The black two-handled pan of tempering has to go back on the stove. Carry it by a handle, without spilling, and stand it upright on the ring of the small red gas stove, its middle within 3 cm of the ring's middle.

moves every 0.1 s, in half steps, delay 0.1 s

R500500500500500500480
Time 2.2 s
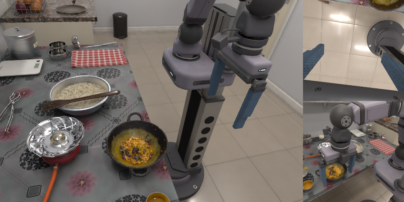C538 R557587357500600499474501597128e551509434

R487502509
R469506525498502499466
R446512541496504499500
R425516557496504499480
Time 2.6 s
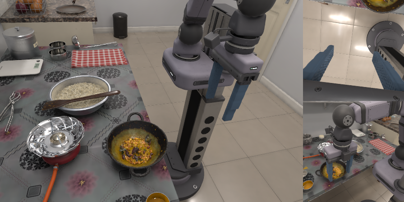C538 R550589362501600498475502597087e548506440

R415520562496504499500
R413522564496504499480
R415524562496504501500
R415526562498504501480
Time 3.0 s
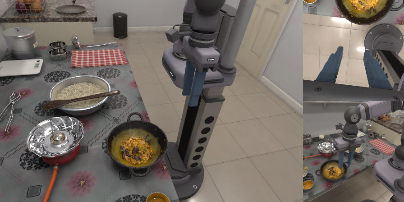C538 R531594376501600494478506597046e545502453

R418530561498504499500
R418534561498504499500
R418540559496506501500
R419544557496506501500
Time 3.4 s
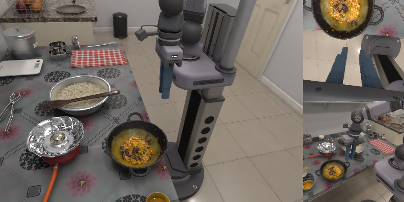C538 R513601389502600491482509598026e543501459

R424552552498504501500
R427564547498504501500
R441572536498504501500
R456576524498504501500
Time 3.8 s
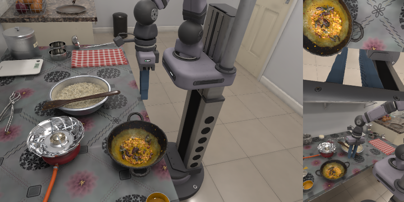C538 R497615400502599488485512598026e537502457

R475566510498504501500
R487550503498502501500
R496530499498502499500
hold
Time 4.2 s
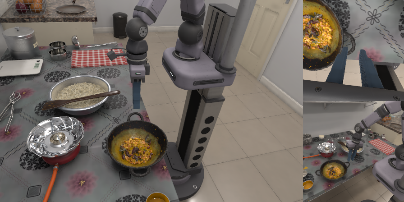C538 R493626401502599486487514598026e531504452

hold
hold
R500502500
R498514499498500501500
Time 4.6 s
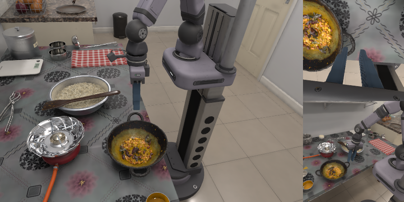C538 R493627401502599486487514598026e531504452

R497526497496500501500
R499538496494500500500
R500546494494500498500
R502544492492500498500
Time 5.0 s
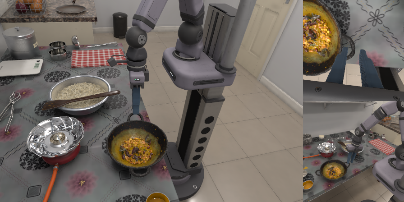C538 R493634400502598483487518598026e527507448

R501540488488500499497
R503532488486500498500
R503524490486500498497
R502518492486500498500
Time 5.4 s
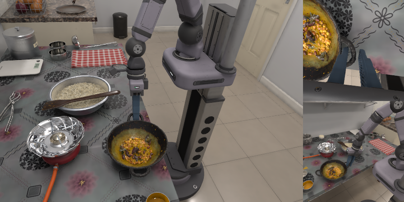C538 R493642398503596473488527596020e522509445

R502512492488500499497
R500508492488500499500
R502506492488500499496
R502502492488500499500
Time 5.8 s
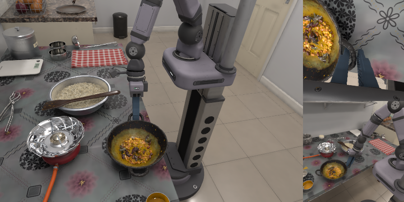C538 R493644396504593464488536593013e519510445

R502500494490500499500
hold
R499500498498500499500
hold
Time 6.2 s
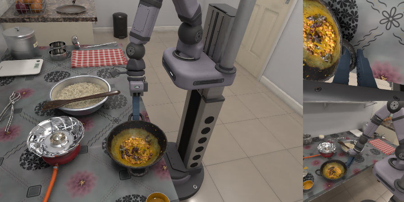C538 R494644395505591460488540591013e518511446

R501500498500500500487
hold
hold
hold
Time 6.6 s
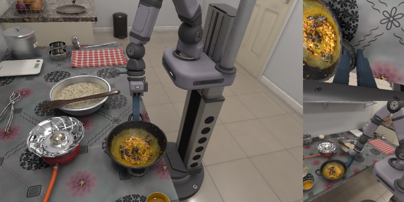C538 R494644395505591460488541591012e518511446

R501500498496500499500
R501500496488500497500
R503498495484500498500
R502496494482500497500
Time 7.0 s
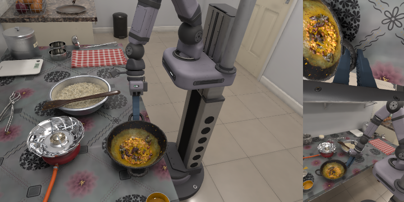C538 R494644394506588453489547587012e516511447

R502494492484500498500
R500492494486500498500
R499490496490500499500
R501488498492500500500
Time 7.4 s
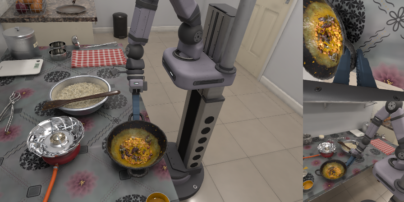C538 R494643393507583444490556582012e513512448

R501484498
R501484498
R501486498
hold
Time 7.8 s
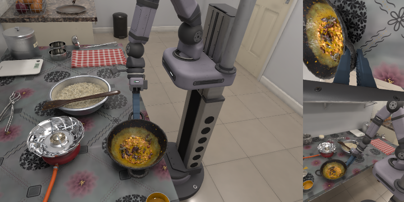C538 R494641393506583445489556582012e515511449

hold
hold
R498490499
R499482498492500498500
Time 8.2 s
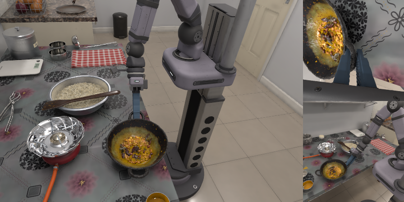C538 R494640393507583444489556582011e515511449

R501470498
R500458500488500499500
R498450499488500499500
R496444499490500499500
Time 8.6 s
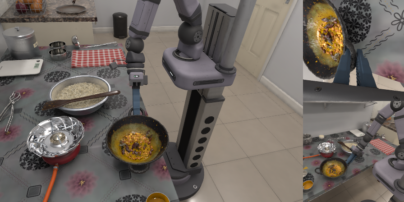C538 R494633393507581442490559580011e520508453

R488442497492502500500
R480440497
R468440498492504500500
R457442497
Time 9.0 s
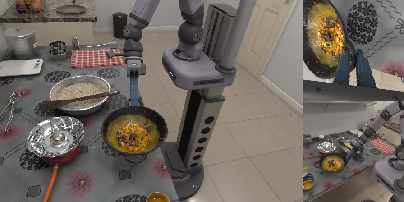C538 R490621393506580441490560580011e527504458

R450448495492504498500
R443458495494506498500
R433468495494508500500
R429478496494506500500
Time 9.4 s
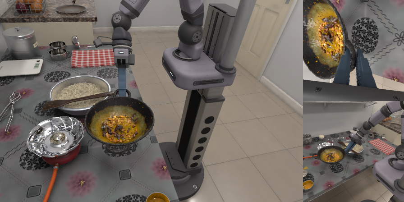C538 R477613392505580440494560580011e525504459

R424486496494506500500
R421492495494508500500
R421494495493508502500
R421494495493506502500
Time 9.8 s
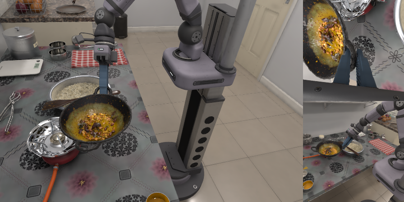C538 R460612392502580440498560580011e516509457

R423494494494506500500
R427494495494508500500
R431492496
R439492496493506502500
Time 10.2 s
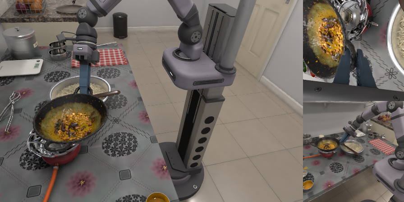C538 R444612391500580440501560580011e506515455

R447496496
R453496496493504502500
R466498497
R476502498494502500500
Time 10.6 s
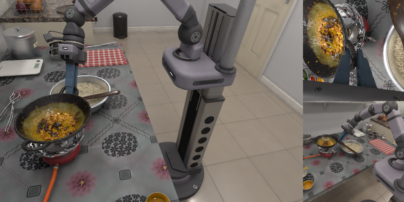C538 R434612391498580440503560580011e500519454

R486504498494502500500
R494504500
R500504500491500502500
R500504500
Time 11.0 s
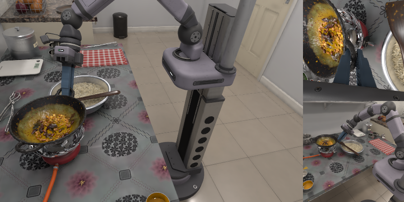C538 R432615390497579439503561579011e498521454

R500504500
R500502500496500501500
R502500501
R502500501498500499500
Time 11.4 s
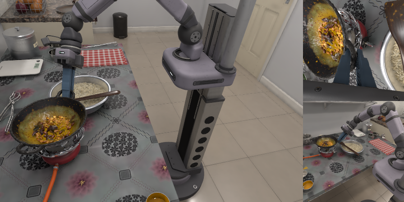C538 R432616390497579439503561579011e498522454

R499502502500500500500
R499502502502500501500
R501502502506500500500
R501504504513500499500
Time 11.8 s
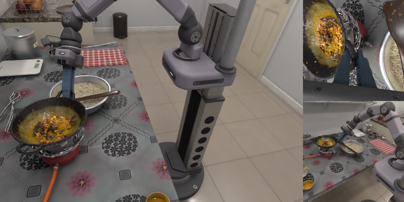C538 R432617391497581442504558581012e498522453

R500504506515500500500
R500506506516500500500
R502506507519500499500
R500506508519500499500
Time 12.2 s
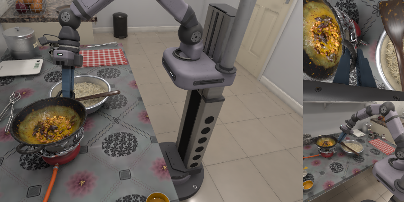C538 R432617392497588452504548588012e499522451

R500504506513500499500
hold
hold
R500504500506500500510
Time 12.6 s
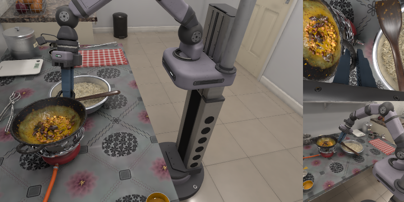C538 R432617393497590457504544590012e499522450

R502502501506500500505
R502498501504500499500
R500494506506500500500
R500490508510500501503
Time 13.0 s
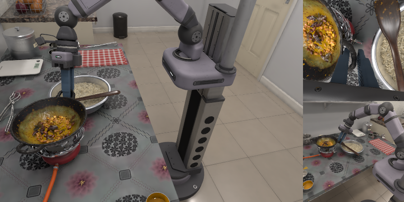C538 R432617393498592461504539592017e499522449

R500488508511500499504
R499478510508500500500
R500468515504500499500
R502454517502500499500
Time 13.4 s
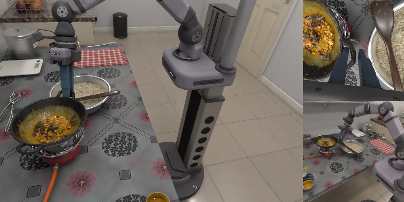C538 R433613396498594466505534594021e500521449

R501444521
R500430525
R501420527500500500529
R501418527
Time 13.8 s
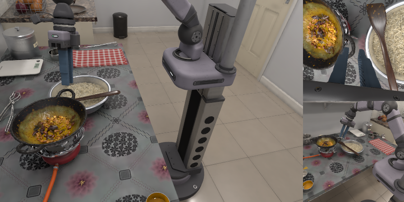C538 R433598401498594467504533594038e504517452

R502424525500500500532
R501442521
R500458515
R500480506
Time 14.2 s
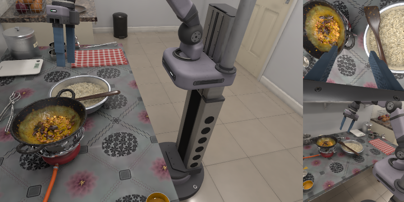C538 R433584406498594467504533594070e507514455

R499494502
hold
hold
hold
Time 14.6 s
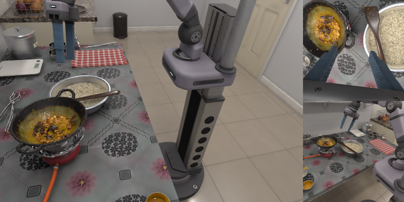C538 R433583406498594467504533594070e507514455

hold
hold
hold
hold
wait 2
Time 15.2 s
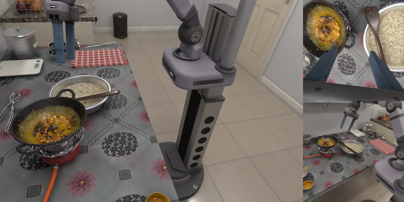C538 R433583406498594467504533594070e507514455

hold
hold
hold
hold
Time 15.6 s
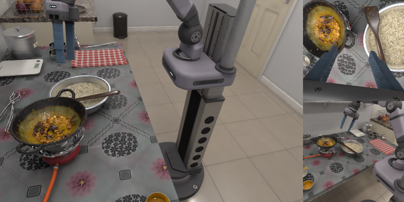C538 R433583406498594467504533594070e507514455

hold
